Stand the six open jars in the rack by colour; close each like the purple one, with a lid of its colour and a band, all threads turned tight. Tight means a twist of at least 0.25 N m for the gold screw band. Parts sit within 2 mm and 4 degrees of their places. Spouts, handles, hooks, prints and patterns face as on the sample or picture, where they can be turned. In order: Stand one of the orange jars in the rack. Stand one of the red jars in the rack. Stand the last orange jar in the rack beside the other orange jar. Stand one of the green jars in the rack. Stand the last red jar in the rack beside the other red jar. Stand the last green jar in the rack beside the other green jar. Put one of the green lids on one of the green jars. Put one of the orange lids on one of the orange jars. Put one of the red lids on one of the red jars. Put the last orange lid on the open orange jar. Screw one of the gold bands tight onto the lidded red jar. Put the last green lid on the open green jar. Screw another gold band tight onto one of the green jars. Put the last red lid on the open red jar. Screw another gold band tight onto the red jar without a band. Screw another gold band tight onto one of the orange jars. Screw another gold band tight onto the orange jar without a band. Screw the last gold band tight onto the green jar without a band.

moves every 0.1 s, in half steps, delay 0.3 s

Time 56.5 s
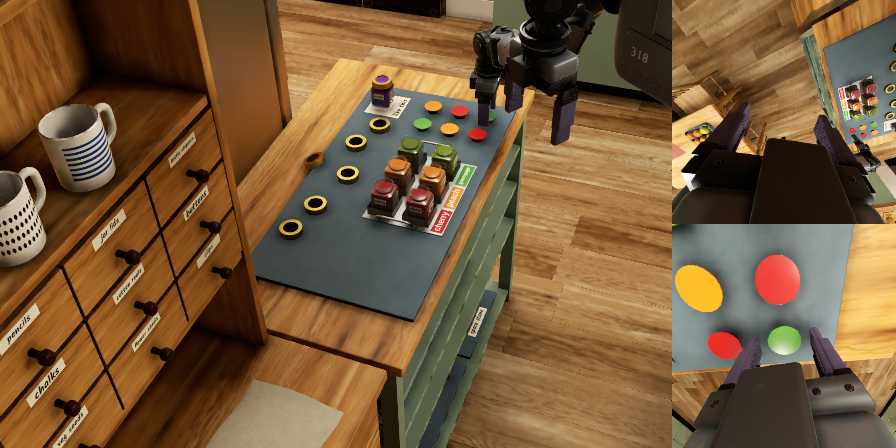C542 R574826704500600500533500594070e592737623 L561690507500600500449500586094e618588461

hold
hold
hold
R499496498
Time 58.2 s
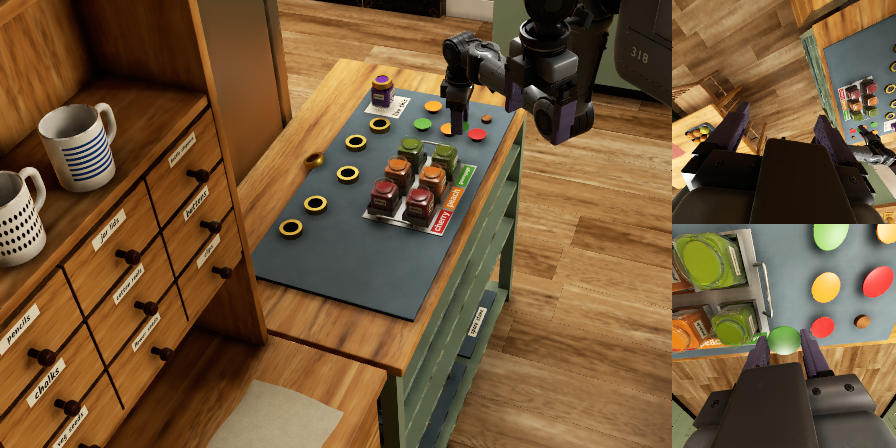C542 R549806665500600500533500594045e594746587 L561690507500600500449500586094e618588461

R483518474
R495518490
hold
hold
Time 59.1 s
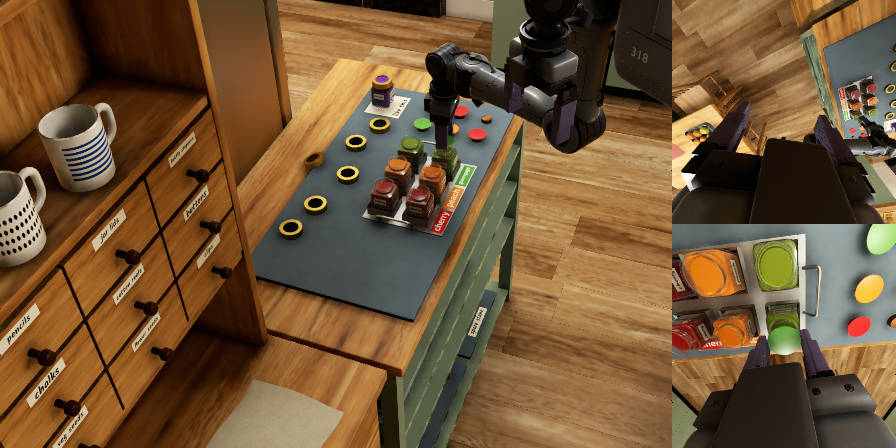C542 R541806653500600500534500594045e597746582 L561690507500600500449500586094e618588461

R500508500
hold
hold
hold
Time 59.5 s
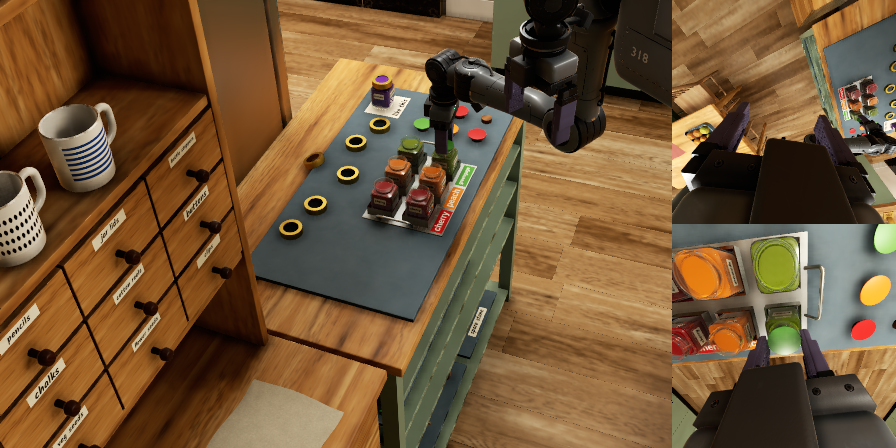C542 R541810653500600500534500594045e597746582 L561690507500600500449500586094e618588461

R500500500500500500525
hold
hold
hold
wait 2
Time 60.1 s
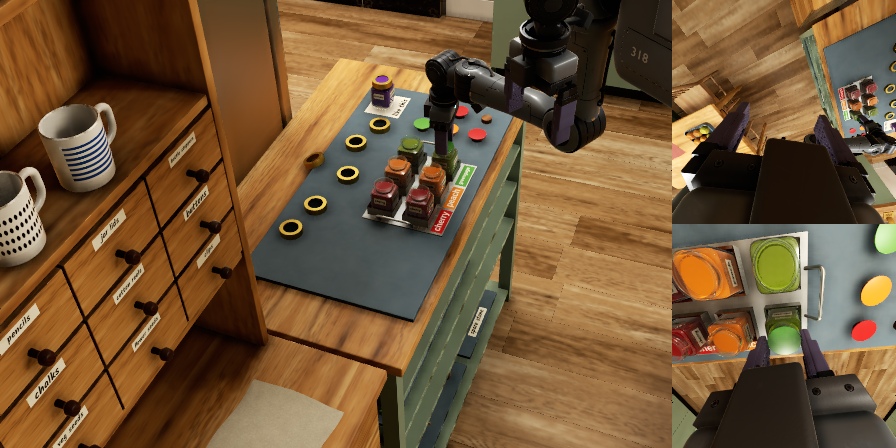C542 R541810653500600500534500594054e597746582 L561690507500600500449500586094e618588461

R501490504
R502468513
R506468543
R513492583
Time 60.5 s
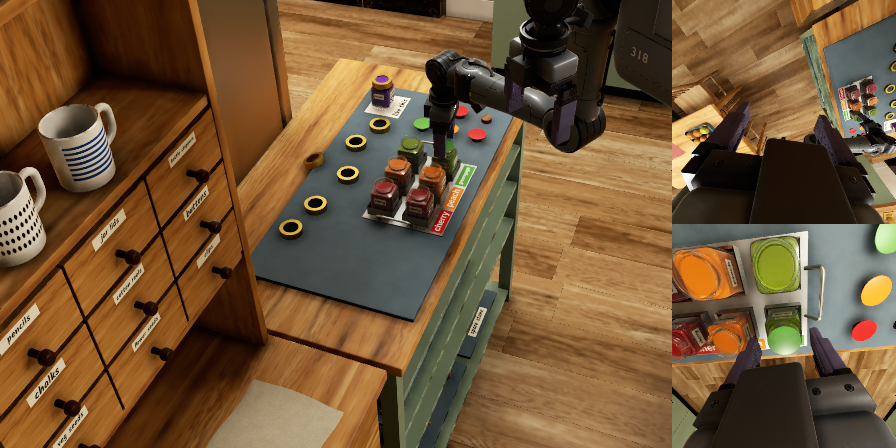C542 R541809653500600500534500594070e597746582 L561690507500600500449500586094e618588461

R520510608
R522516617
R521524613
R519534604
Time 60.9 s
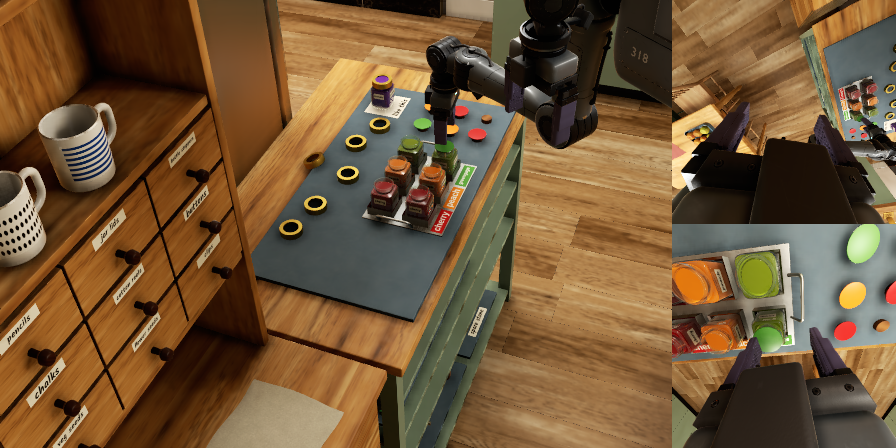C542 R543806666500600500534500594070e591746592 L561690507500600500449500586094e618588461

R515544577502500501500
R509548540
R503540509
hold
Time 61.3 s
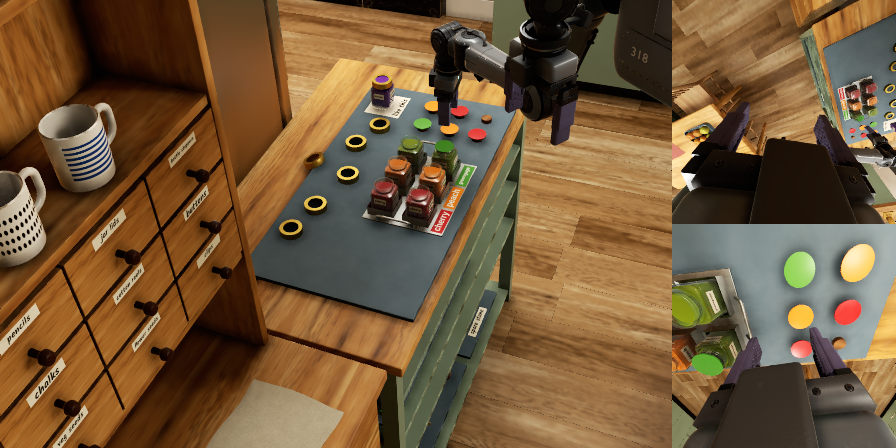C542 R547812690500600499534501594070e585741611 L561690507500600500449500586094e618588461

R500504500
hold
hold
R502516501
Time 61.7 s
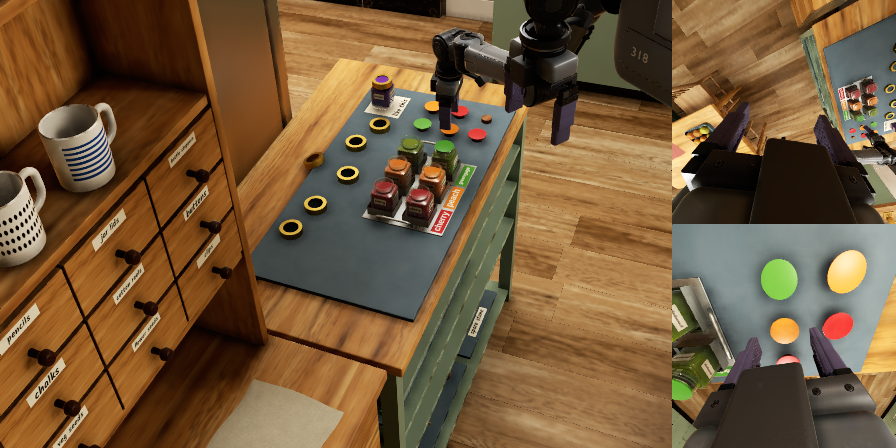C542 R548818693500600500533500594070e585740613 L561690507500600500449500586094e618588461

R502534501
R502536501
R500526500
R500514500
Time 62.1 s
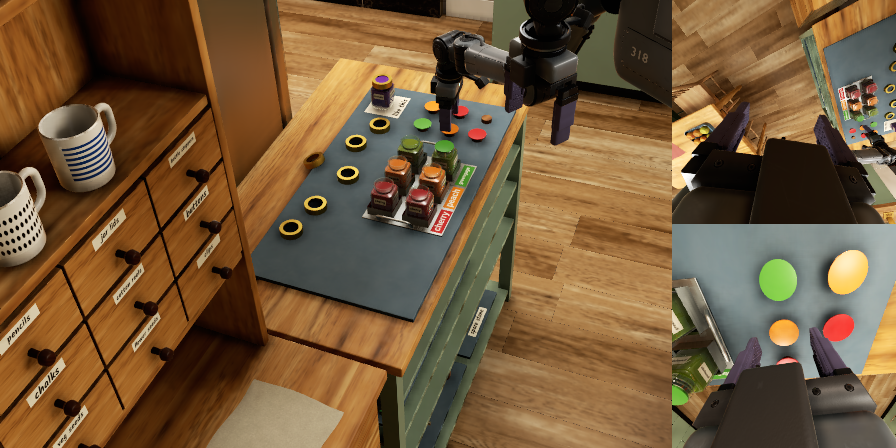C542 R548822693500600500533500594070e585740615 L561690507500600500449500586094e618588461

hold
hold
hold
R501500498500500500465
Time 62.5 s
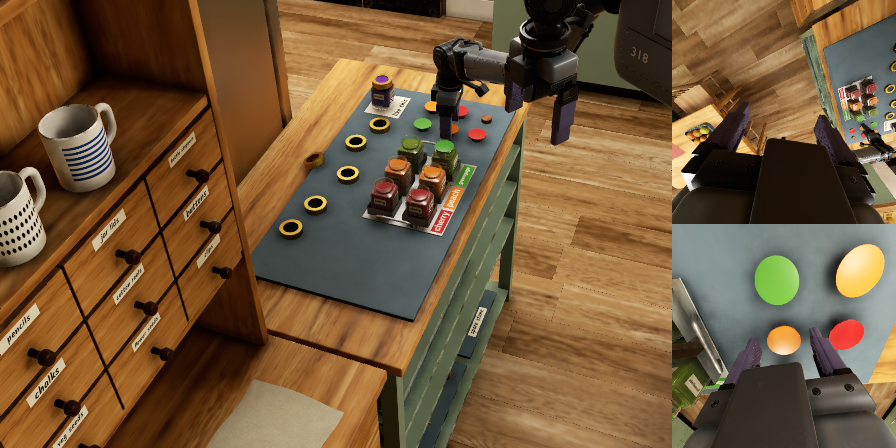C542 R549826693500600500533500594070e584739616 L561690507500600500449500586094e618588461

hold
hold
hold
hold
hold
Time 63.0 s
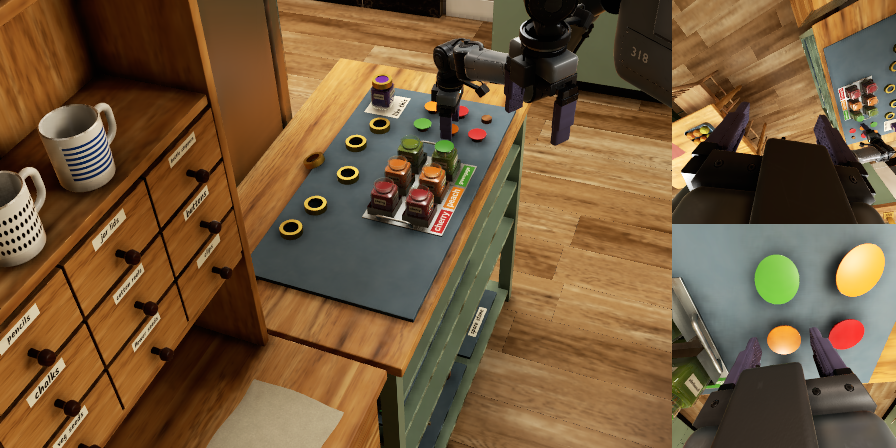C542 R549826693500600500533500594066e585739616 L561690507500600500449500586094e618588461

hold
hold
R500496500
R499474502
R499446498
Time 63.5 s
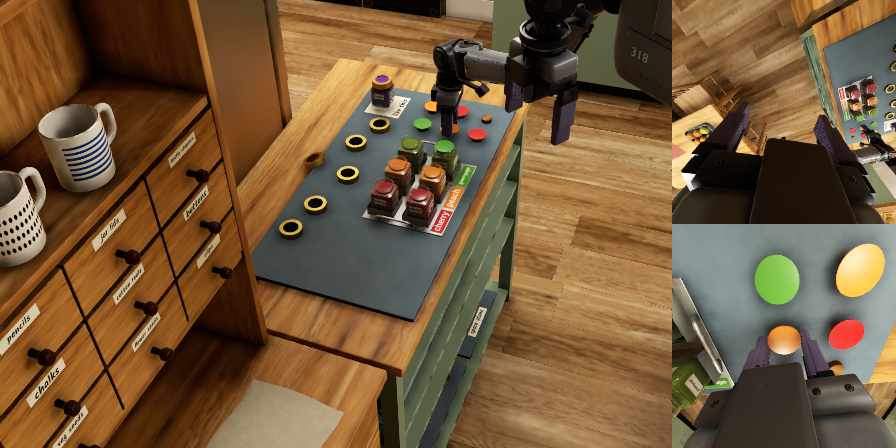C542 R549826693500600500533500594045e585739616 L561690507500600500449500586094e618588461

R494420484
R490412464
R481436430
R472468398
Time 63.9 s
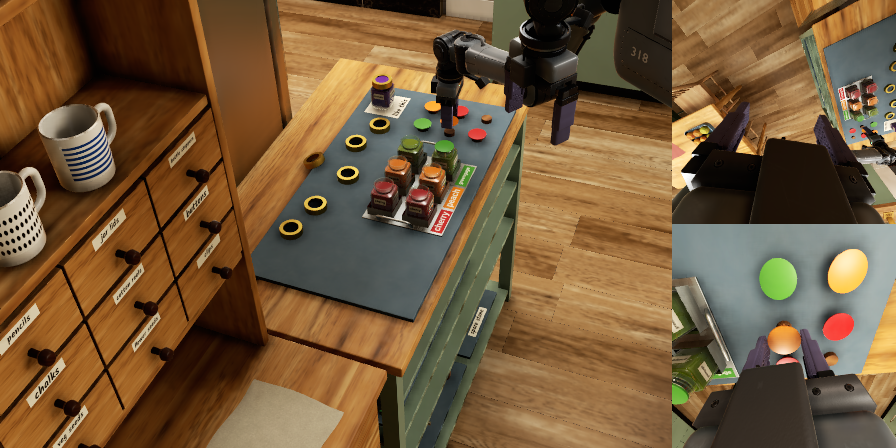C542 R548815691500600501533499594045e586741611 L561690507500600500449500586094e618588461

R470490383
R468496382
R468498384
R467498386
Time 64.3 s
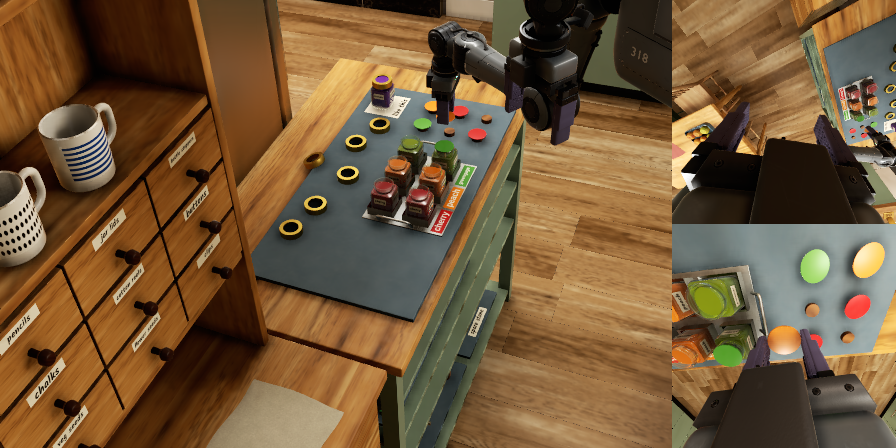C542 R543805672500600501533499594045e590745594 L561690507500600500449500586094e618588461

R469498386
R471498393
R478504418
R484508447
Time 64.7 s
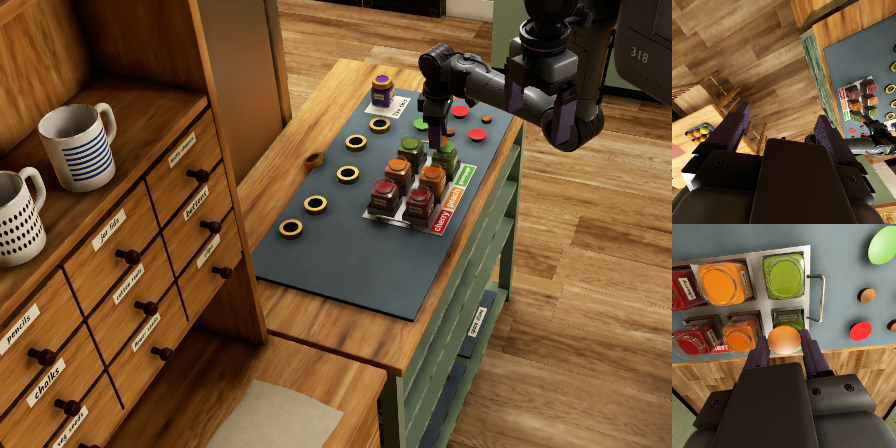C542 R535805646500600501533499594045e599746581 L561690507500600500449500586094e618588461

R492504477
R498502493
hold
hold
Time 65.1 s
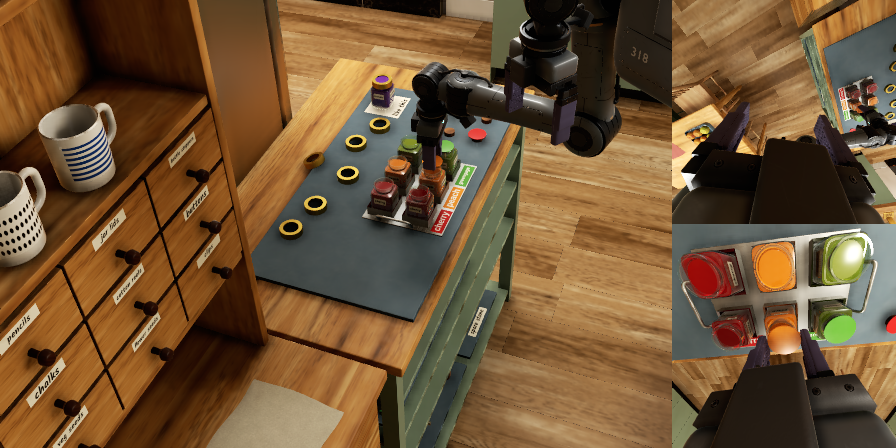C542 R532805633500600500533500594045e604746578 L561690507500600500449500586094e618588461

R500510500
R500518500
R500518500
R499514502
R500510500
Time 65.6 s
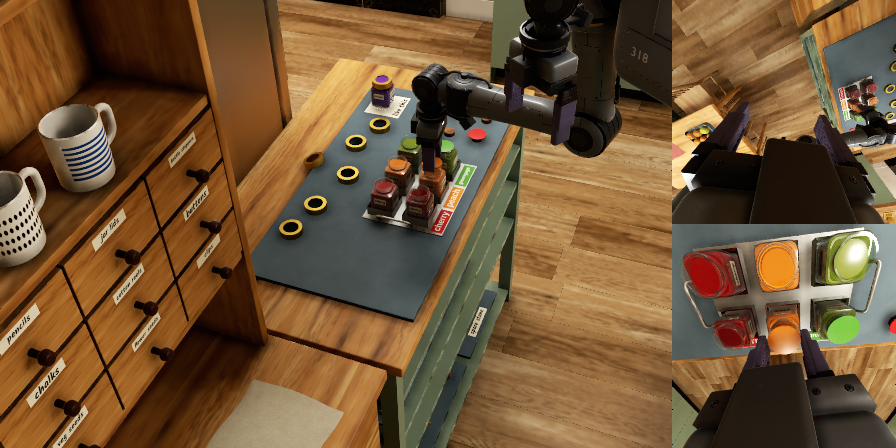C542 R532807633500600500533500594045e604746578 L561690507500600500449500586094e618588461

hold
hold
R500502500500500500525
hold
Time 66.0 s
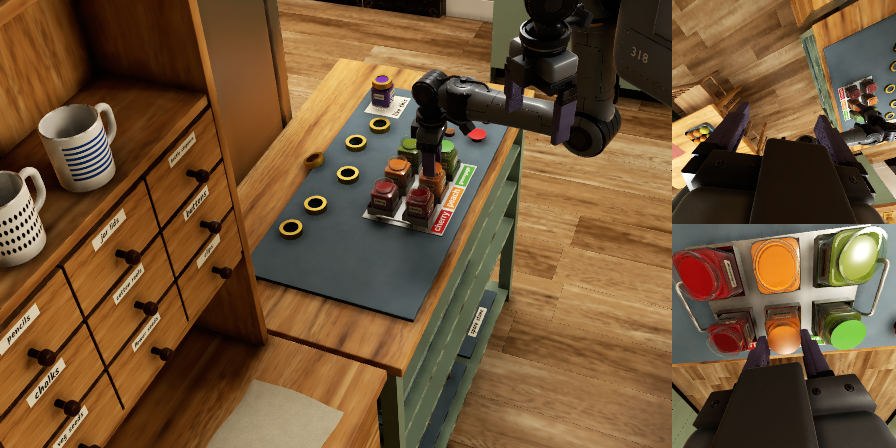C542 R532810633500600500533500594045e603746578 L561690507500600500449500586094e618588461

hold
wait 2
R500500500
hold
hold
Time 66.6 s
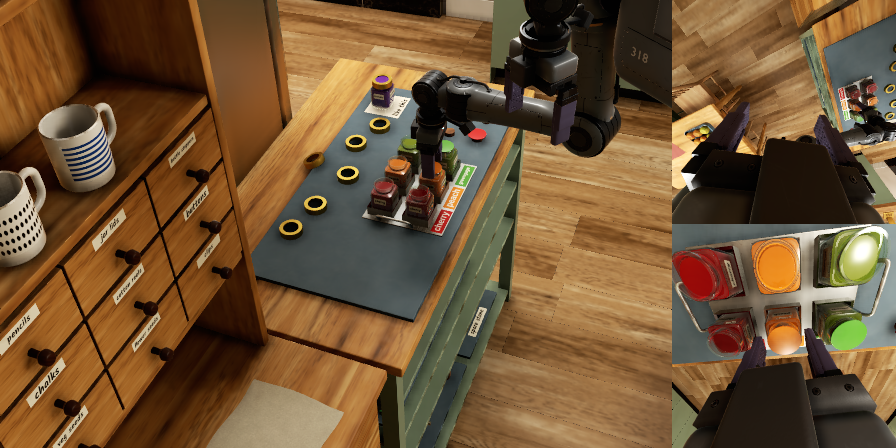C542 R532810633500600500533500594070e603746578 L561690507500600500449500586094e618588461

R503488503
R507466511
R519464533
R541482566
R559498590
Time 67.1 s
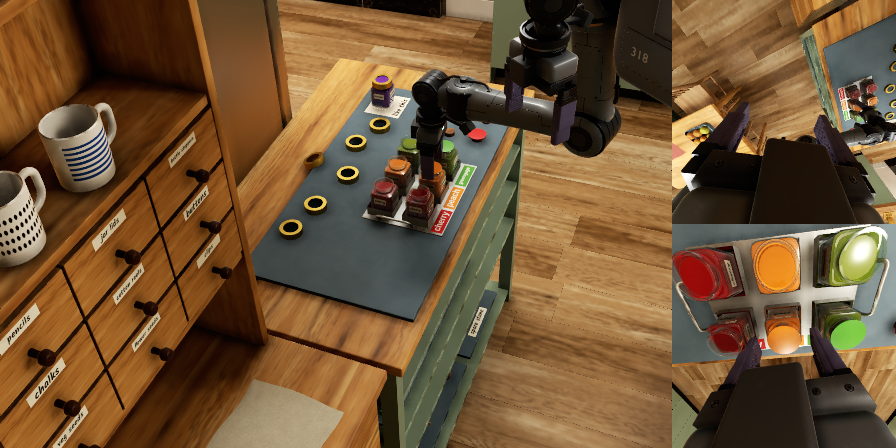C542 R532808633500600500533500594070e604746577 L561690507500600500449500586094e618588461

R565504599
R563502598500500500500
R561502597
R563502598
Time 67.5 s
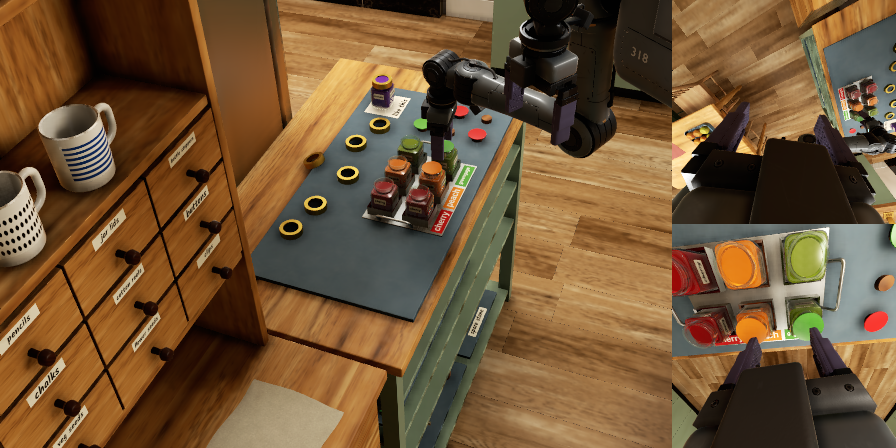C542 R542804649500600500533500594070e598746579 L561690507500600500449500586094e618588461

R563504598
R557520588
R549546575
R533560550
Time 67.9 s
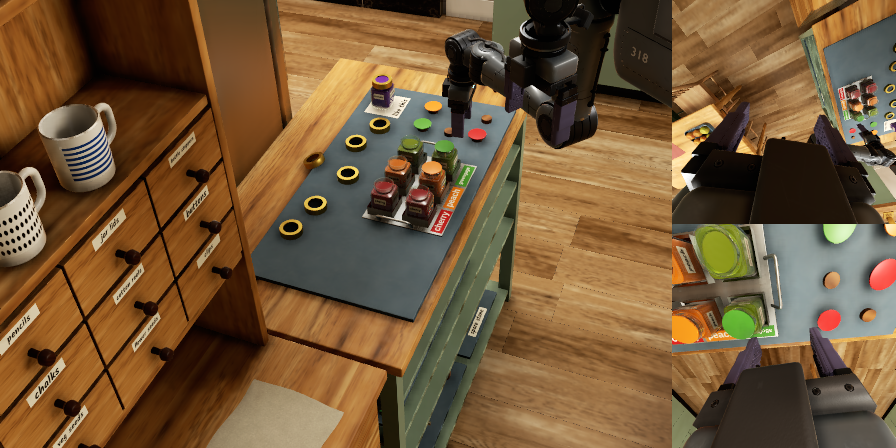C542 R556805671499600500533501594070e592746590 L561690507500600500449500586094e618588461

R516556524
R505540506
R500518500
R498504499
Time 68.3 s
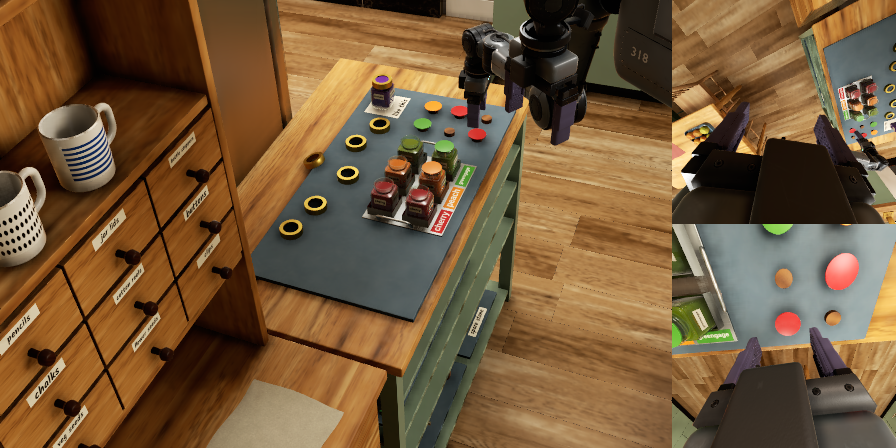C542 R565815685500600499533501594070e592744601 L561690507500600500449500586094e618588461

hold
hold
R500516500
R501532498
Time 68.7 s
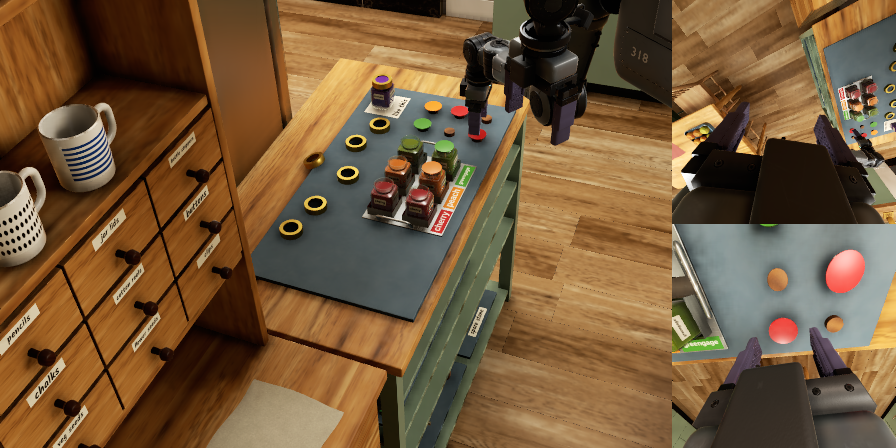C542 R566819685500600500533500594070e593744601 L561690507500600500449500586094e618588461

R501534498
R499528498
R500516500
hold
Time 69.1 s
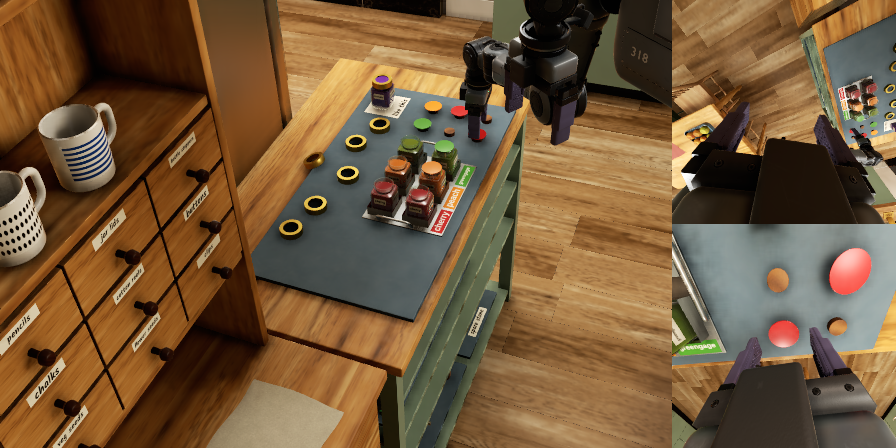C542 R566823685500600500533500594070e593744602 L561690507500600500449500586094e618588461

hold
hold
R499500498500500500465
hold
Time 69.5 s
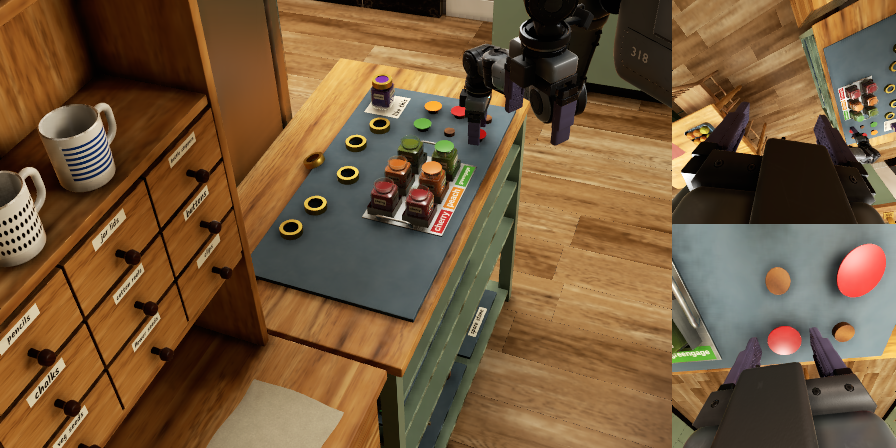C542 R566826685500600500533500594070e593744603 L561690507500600500449500586094e618588461

R500500500
hold
hold
hold
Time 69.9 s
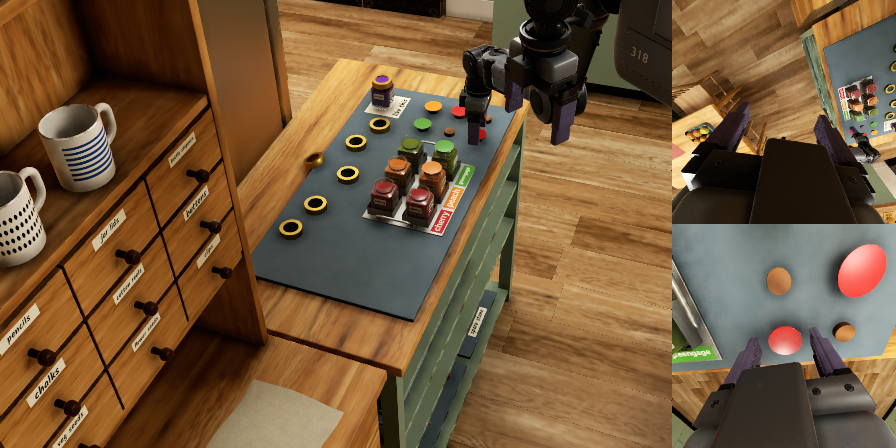C542 R565826685500600500533500594069e593744603 L561690507500600500449500586094e618588461

hold
hold
R500496500
R500476500
R499450498
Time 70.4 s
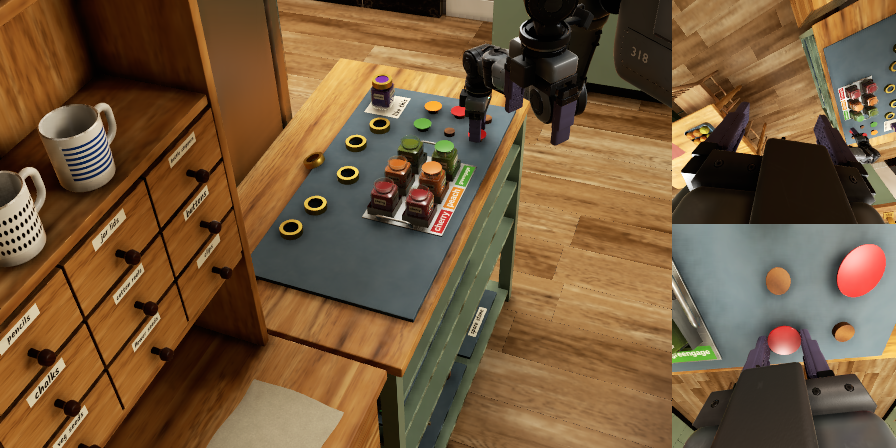C542 R565826685500600500533500594045e593744603 L561690507500600500449500586094e618588461

R493424489
R483412474
R467434444
R450464416
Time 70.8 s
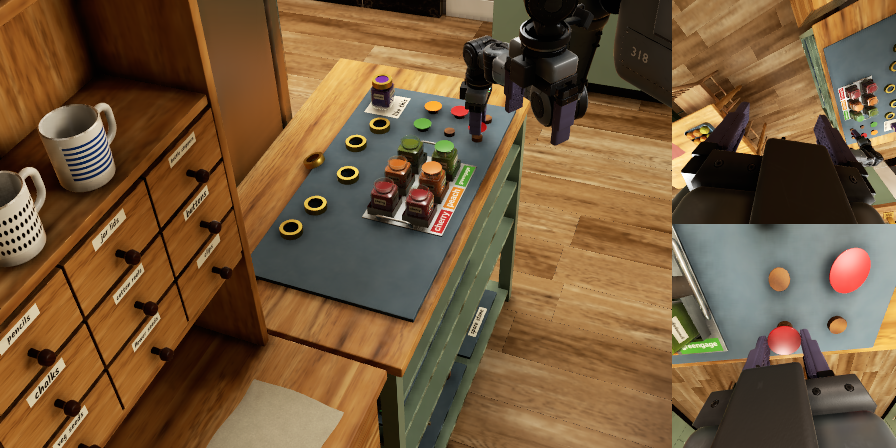C542 R565815684500600501533500594045e593745599 L561690507500600500449500586094e618588461

R442488401
R442496399
R442498401
R442498401
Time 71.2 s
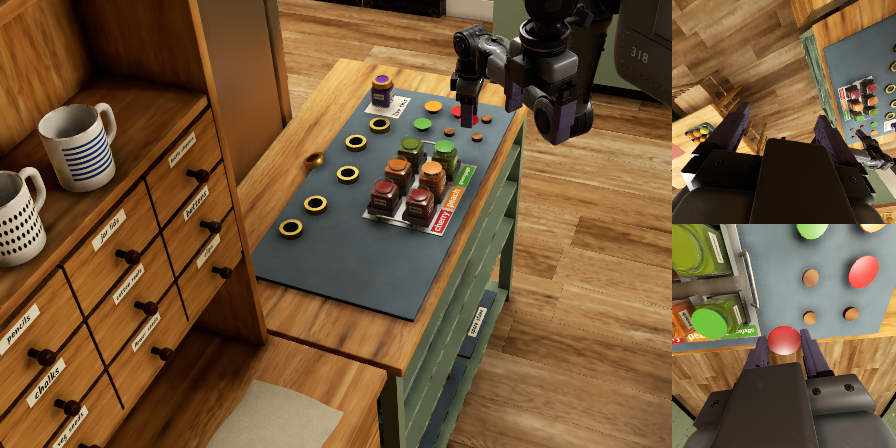C542 R555806667500600501533500594045e595746586 L561690507500600500449500586094e618588461

R442500401
R442500401
R441498403
R443496404
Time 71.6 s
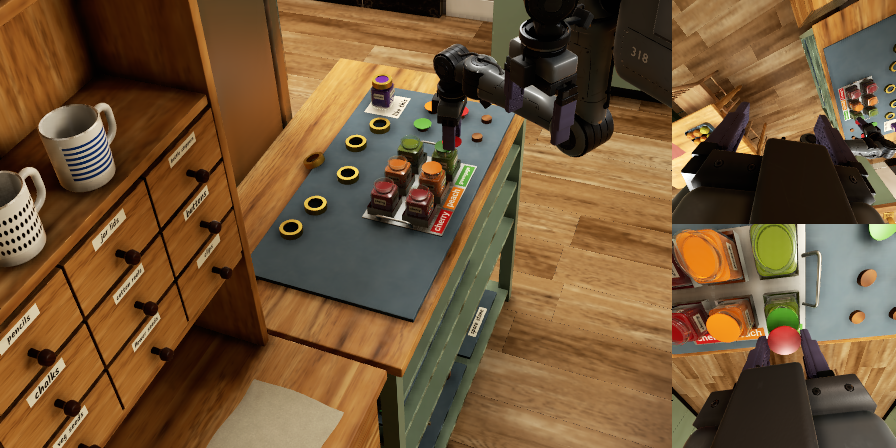C542 R542805645500600500534500594045e602746577 L561690507500600500449500586094e618588461

R443496404
R448500409498500499500
R459504434
R473506457
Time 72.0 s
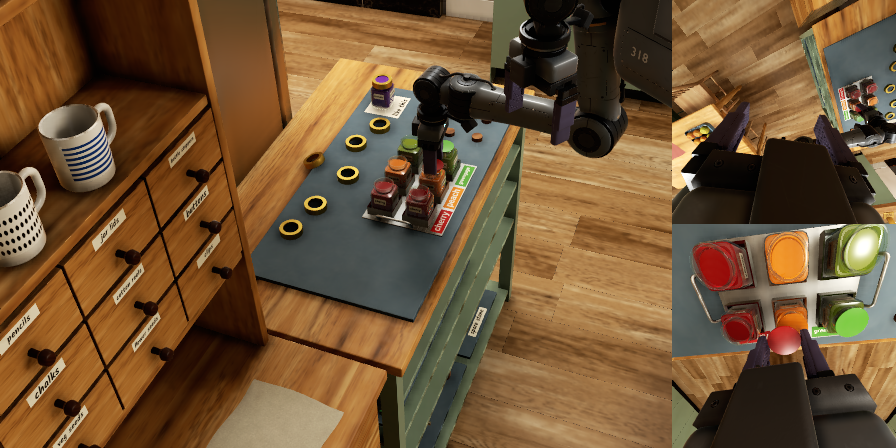C542 R529805623500600501534499594045e607745577 L561690507500600500449500586094e618588461

R487506480
hold
R499500502
hold
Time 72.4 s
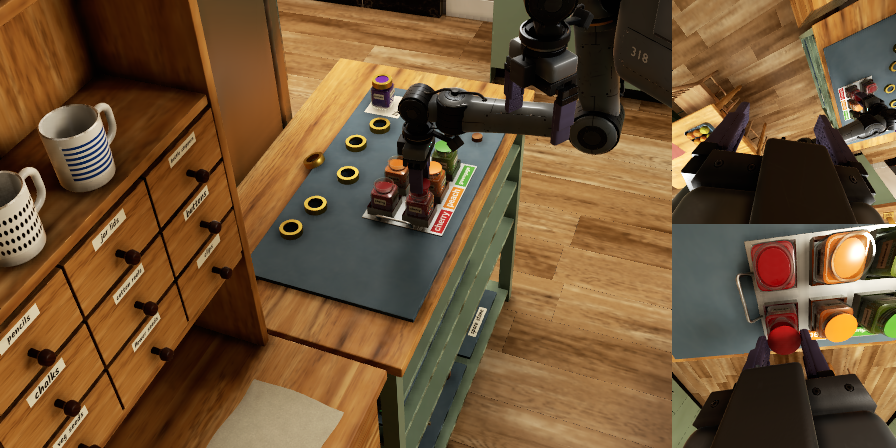C542 R523806613501600500534500594045e607746579 L561690507500600500449500586094e618588461

hold
R499508502
R499516502
R499518502
R500516500
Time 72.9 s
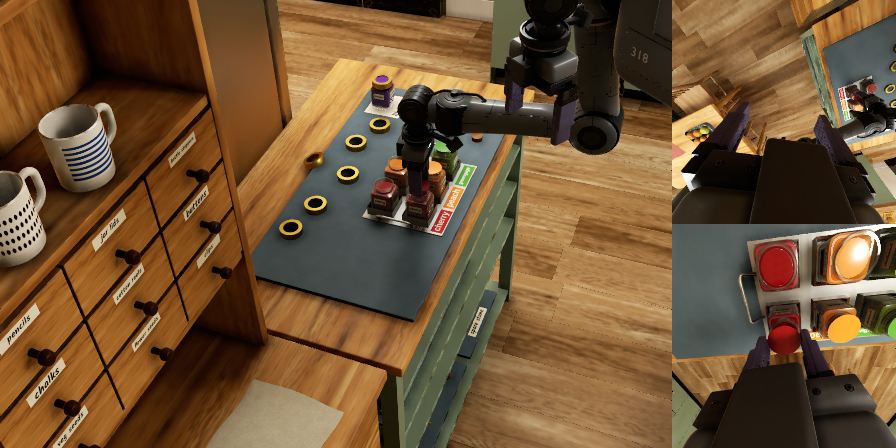C542 R523806613500600500534500594045e607746579 L561690507500600500449500586094e618588461

R500508500
R500502500
hold
hold
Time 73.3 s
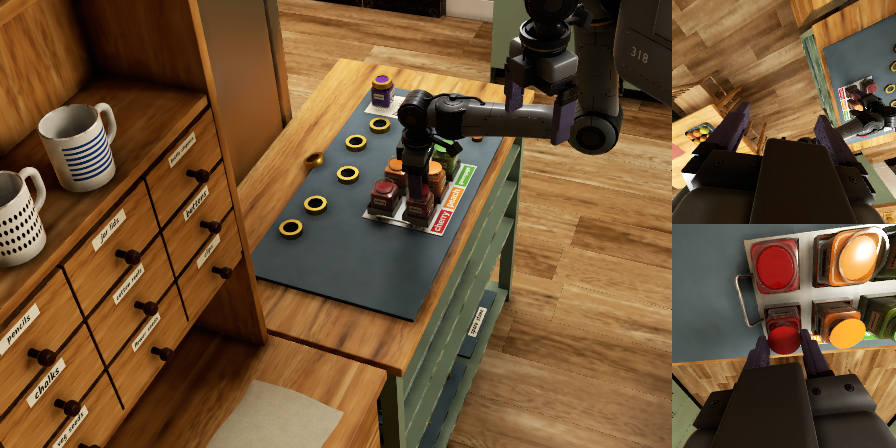C542 R523810613500600500533500594045e606746579 L561690507500600500449500586094e618588461

R500500500500500500525
hold
hold
hold
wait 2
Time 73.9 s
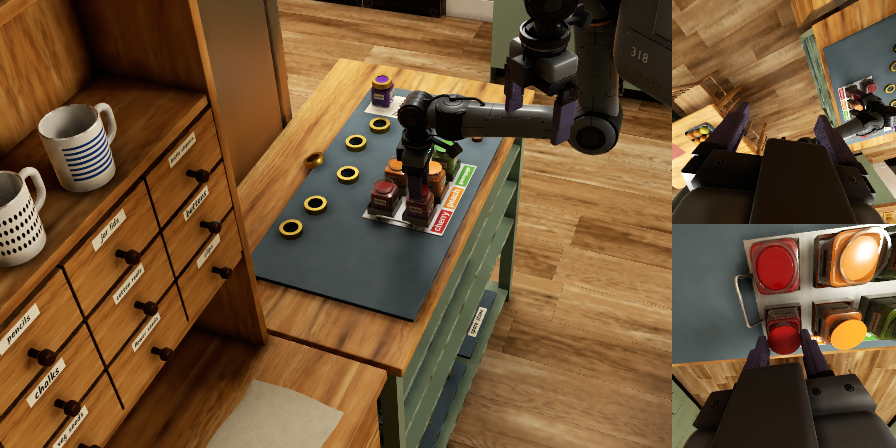C542 R523810613500600500533500594058e606746579 L561690507500600500449500586094e618588461

R501488504500496500500
R502466509500492500500
R504460535500486500500
R511472576500480500500
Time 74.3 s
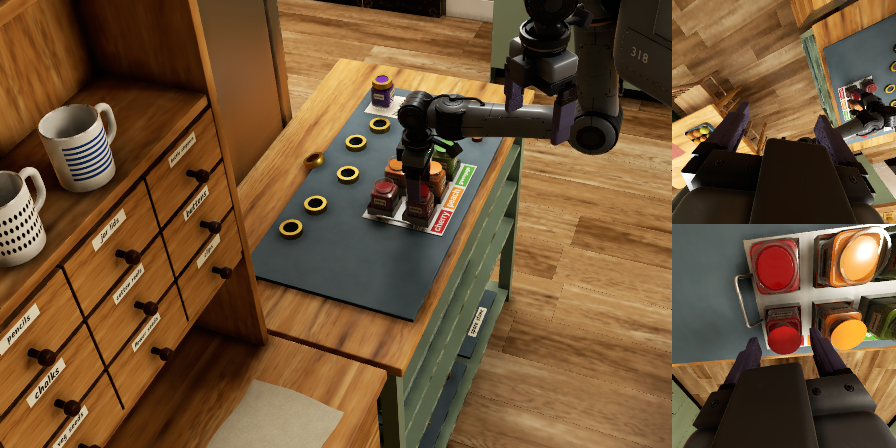C542 R523809613500600500532500595070e606746579 L561690507500600500449500586094e618588461

R517484605500476500500
R519488612500476500500
R519488612500476500500
R518488614500476500500
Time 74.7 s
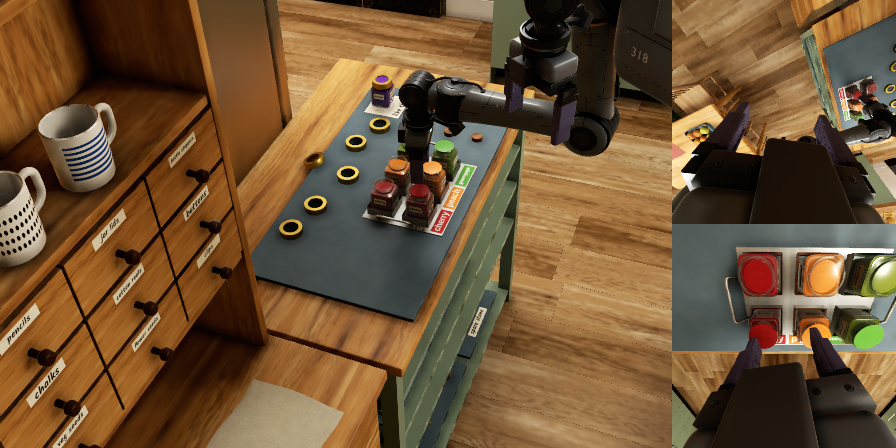C542 R525802628500600500519500598070e601746579 L561690507500600500449500586094e618588461

R518488614502476501500
R519486612502476499500
R519488612501476498500
R516488613500476500500
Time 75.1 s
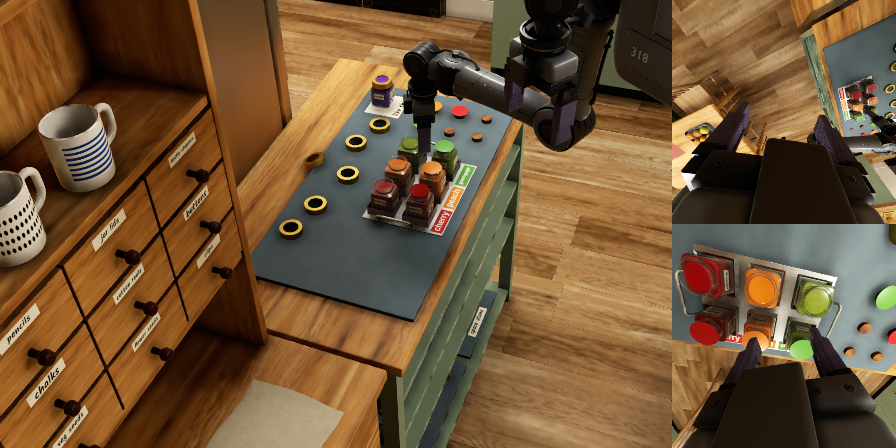C542 R529800654500600499500501600070e590746587 L561690507500600500449500586094e618588461

R519486612502476501500
R519486610502476501500
R519488612502476501500
R516488613502478501500
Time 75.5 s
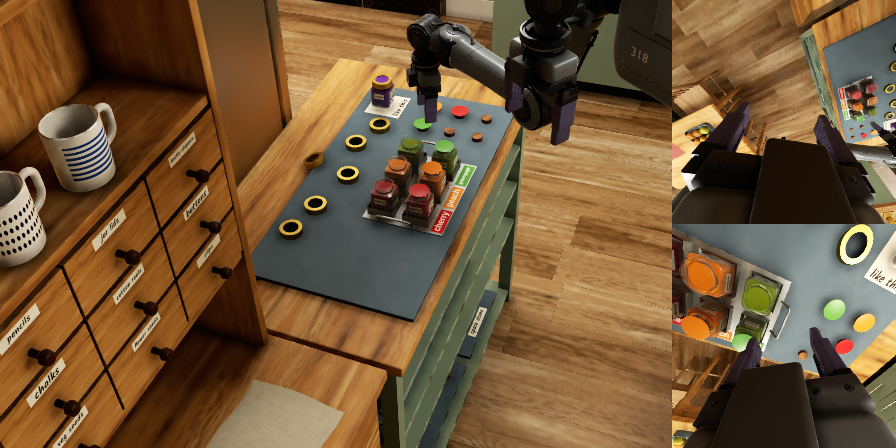C542 R533797679500600499481501598070e582743603 L561690507500600500449500586094e618588461

R519486612500478500500
R517486610500476500500
R514490594502480501500
R512494566502486501500
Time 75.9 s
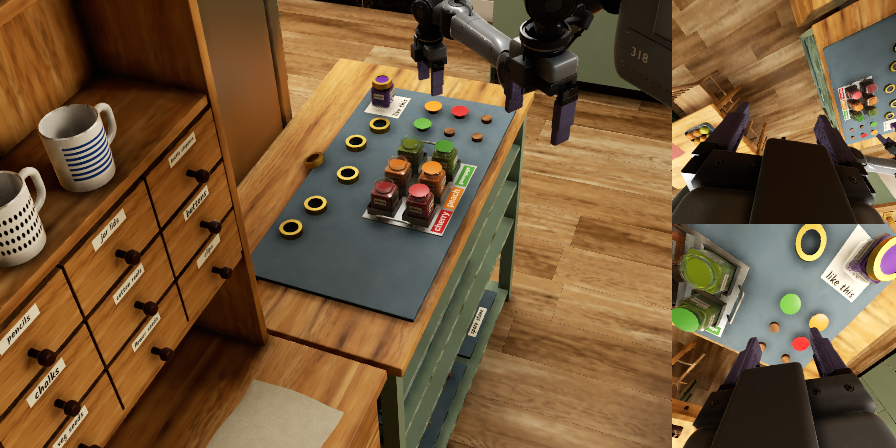C542 R538794704500600499463501593070e578734625 L561690507500600500449500586094e618588461

R509498538500492500500
R504498516
hold
hold
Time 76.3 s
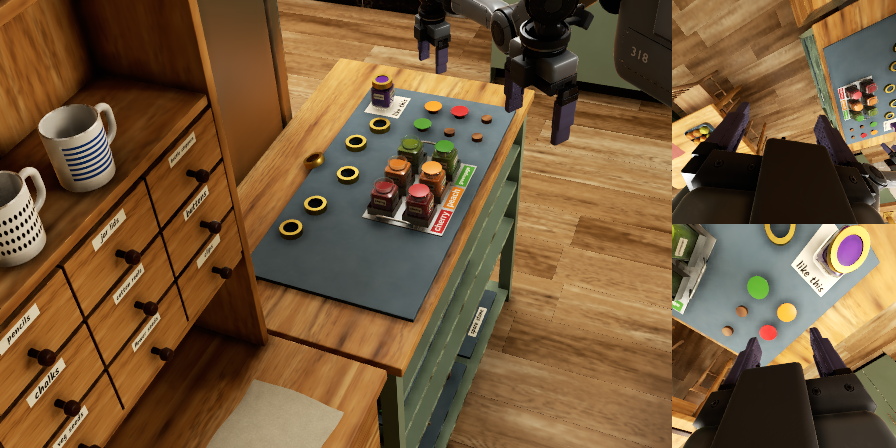C542 R540792719500600499453501588070e577722640 L561690507500600500449500586094e618588461

hold
R500504500 L500504500
R500516500e499518496 L500514500e500514500
R500530500e499536496 L500530500e502532501
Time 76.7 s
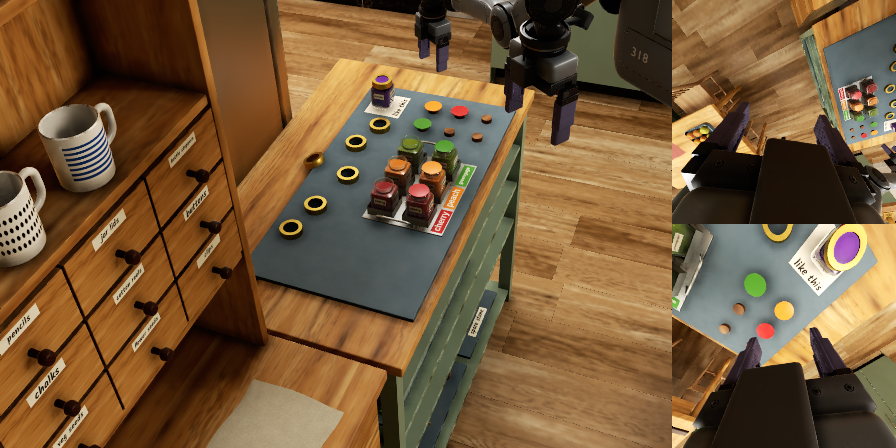C542 R540792720500600499453500588070e577722640 L561690507500600500449500586094e618588461

R501544498e501544498 L500542500e500542500
R500552500e502540501 L500550500e494544500
R500550500e501538502 L500550500e494544500
R500540500e502540501 L500542500e500540500
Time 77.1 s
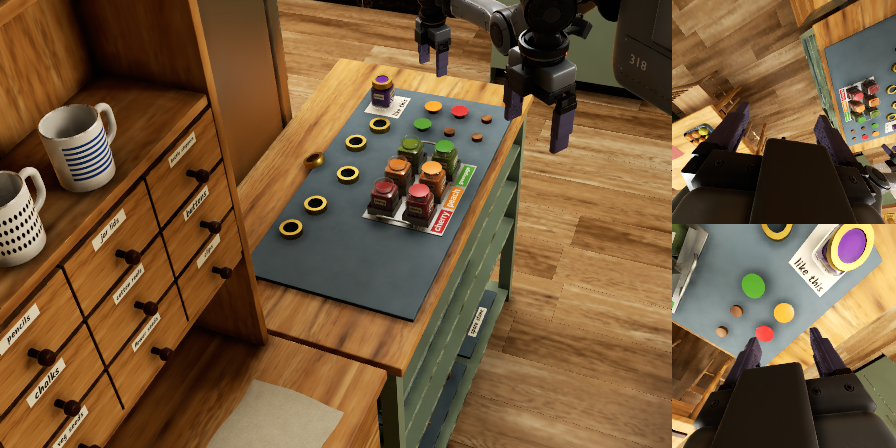C542 R540799720500600499453500588070e577728640 L561697507500600500449500586094e618594461

R500538500e502542499 L500540500e502540501
R500540500e501542498 L500540500e500540500
R500540500e500540500 L500540500e500540500
R500540500e502540501 L500540500e500540500
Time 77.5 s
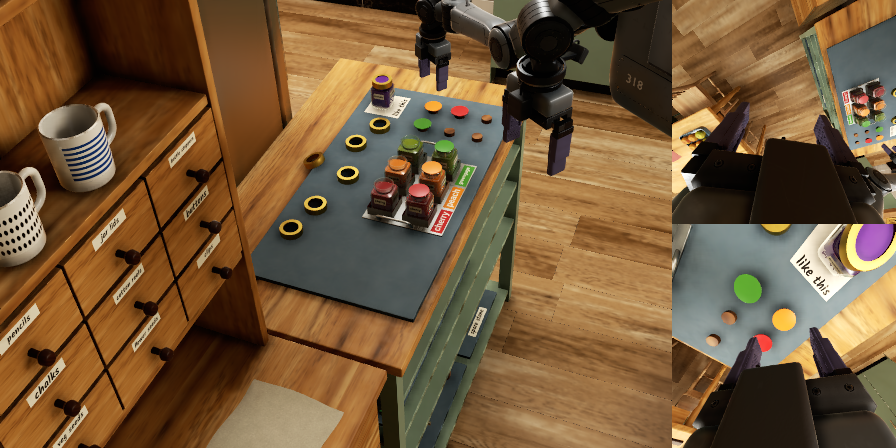C542 R540809720500600500453500588070e577737640 L561707507500600500449500586094e617604461

R500534500e501542498 L500534500e504538499
R500522500e501540496 L500520500e508530500
L500506500
hold
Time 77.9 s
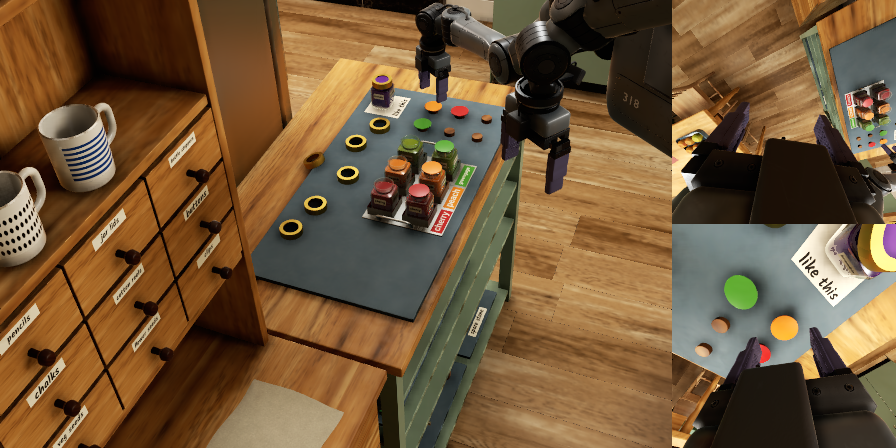C542 R540818720500600499453500588070e577746640 L561716507500600500449500586094e617613461

hold
hold
hold
R502518501502500499500
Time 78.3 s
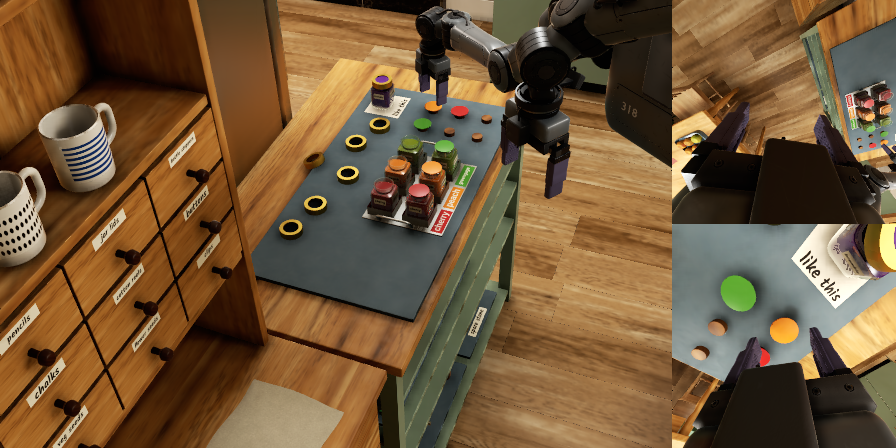C542 R540818720500600499453500588070e577748640 L561716507500600500449500586094e618614461

R502534501
R502536501
R499528502
R499514502
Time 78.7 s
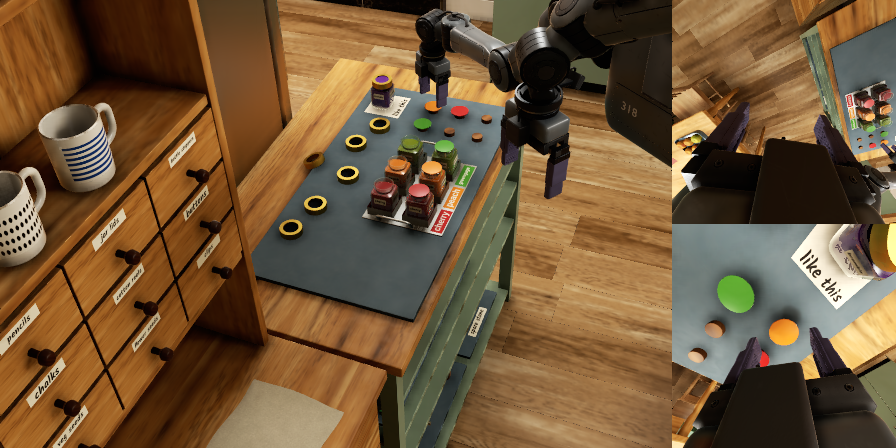C542 R540822720500600500453500588070e578748641 L561717507500600500449500586094e618614461

hold
hold
R500502500
hold
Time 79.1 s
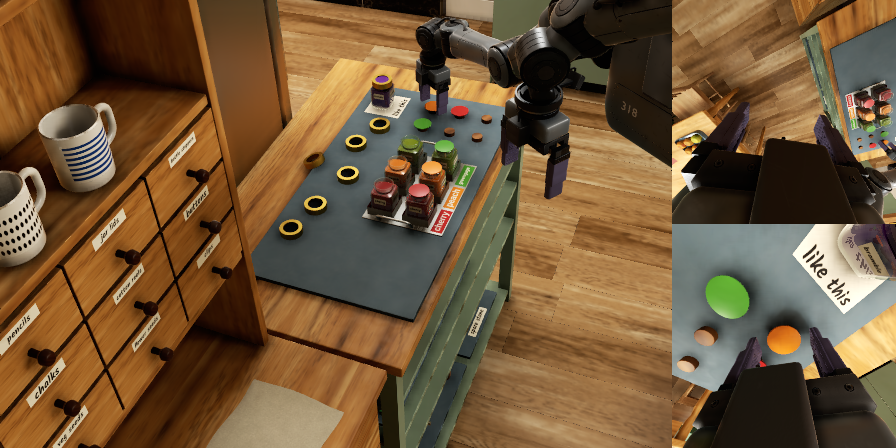C542 R540826720500600500453500588070e577746642 L561717507500600500449500586094e618614461

hold
R500500500500500500465
hold
hold
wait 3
